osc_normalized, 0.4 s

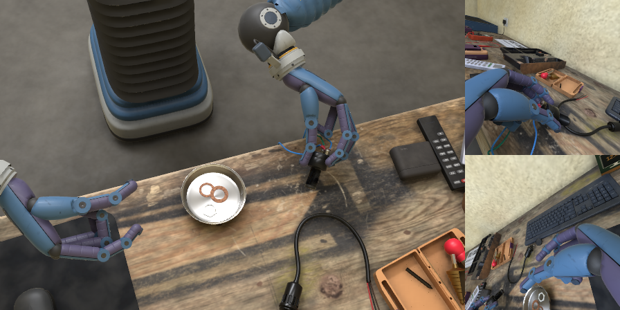R 972 -159 1078, 2 98 -20, 91 -10 -40, 24, tips 16 13 144, 15 70 142, 6 34 81, -9 32 70. L 928 151 975, 82 -28 -50, -39 -91 -11, 27, tips 13 -24 145, 25 -64 142, 6 -68 143, -9 -36 57. Camera 1209 -129 1658, -42 19 -89, 31 95 6

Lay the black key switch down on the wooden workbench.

[-0.002, 0.002, 0.002, 0.000, 0.000, 0.000, 0.59, 0.000, 0.000, 0.000, 0.000, 0.000, 0.000, 0.000, 0.000, 0.000, 0.000, 0.000, 0.000, 0.029, 0.163, -0.171, -0.117, -0.112, 0.055, 0.79, 0.000, 0.000, 0.000, 0.000, 0.000, 0.000, 0.000, 0.000, 0.000, 0.000, 0.000, 0.000]
